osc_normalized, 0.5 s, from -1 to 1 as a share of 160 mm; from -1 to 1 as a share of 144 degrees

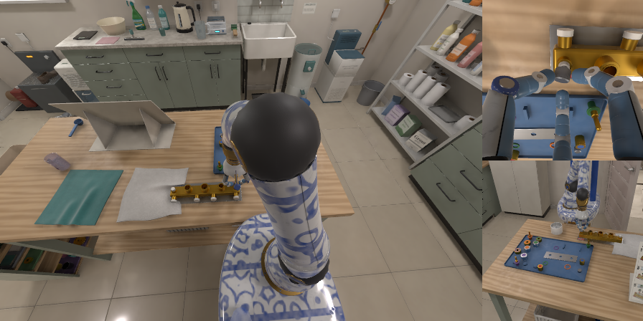R 367 143 960, 0 0 -100, 48 88 0, 24, tips 0 -19 146, 18 11 146, -17 10 146. Base. Head -4 54. Camera 12 146 1587, 59 -4 -81, -7 -100 0

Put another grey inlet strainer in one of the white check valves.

[0.690, 0.121, 0.022, 0.004, -0.012, 0.028, 0.49, 0.000, -0.015, 0.000, 0.009, 0.005, 0.000, -0.010, 0.007, 0.000, 0.000, 0.000, 0.000, 0.000, 0.000]
